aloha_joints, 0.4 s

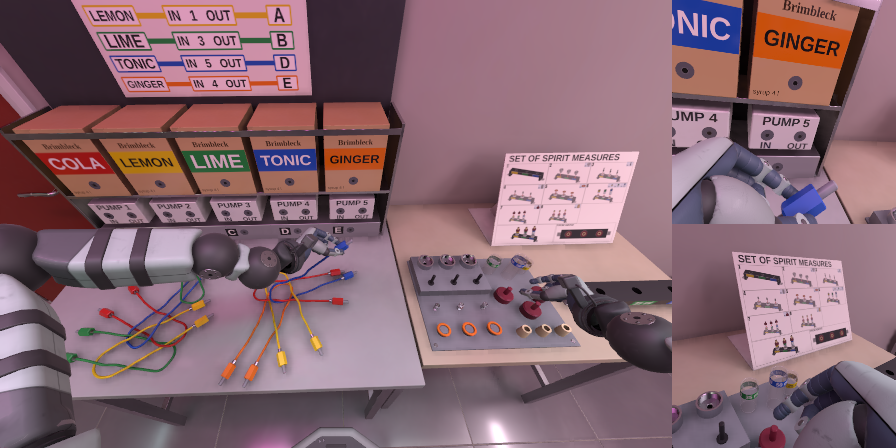R joints 136 112 66 138 74 30 -3, 408 -411 187, 52 37 -77, 58 -82 0, 16, tips 12 19 104, 13 60 106, 5 37 62, -8 34 56. L joints 111 41 65 127 23 34 14, 493 -5 212, 13 -83 -54, -98 -20 8, 6, tips 14 -26 105, 13 -53 106, 6 -37 55, -8 -35 49. Torso joints 812. Base. Head 0 45. Camera 135 -1 647, 71 0 -71, 0 -100 0
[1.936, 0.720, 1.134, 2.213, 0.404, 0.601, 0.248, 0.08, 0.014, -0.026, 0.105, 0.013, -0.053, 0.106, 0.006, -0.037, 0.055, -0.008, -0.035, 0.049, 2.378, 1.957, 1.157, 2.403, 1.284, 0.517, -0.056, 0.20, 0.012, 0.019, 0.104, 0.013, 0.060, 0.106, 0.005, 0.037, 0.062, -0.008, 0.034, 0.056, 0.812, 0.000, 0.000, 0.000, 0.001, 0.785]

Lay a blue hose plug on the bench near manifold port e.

[2.171, 0.801, 1.214, 2.274, 0.646, 0.417, 0.703, 0.00, 0.015, -0.032, 0.103, 0.013, -0.046, 0.104, 0.006, -0.037, 0.055, -0.008, -0.035, 0.049, 2.378, 1.958, 1.157, 2.402, 1.284, 0.517, -0.057, 0.20, 0.012, 0.019, 0.104, 0.012, 0.059, 0.105, 0.005, 0.037, 0.063, -0.009, 0.034, 0.056, 0.812, 0.000, 0.000, 0.000, 0.001, 0.785]
